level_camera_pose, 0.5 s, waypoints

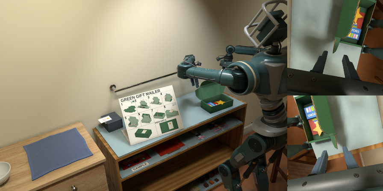R 571 810 1806, -16 97 -16, -43 8 90, 40. L 323 811 1686, 21 98 1, 44 -8 -89, 40. Base. Camera 1765, -3 46 89, 100 7 0
R643702702484597484457508590040 L581703671521598501544492411040 B500500500

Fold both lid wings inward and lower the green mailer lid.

R641713700485597483455509589032 L584713672523597501543491410031
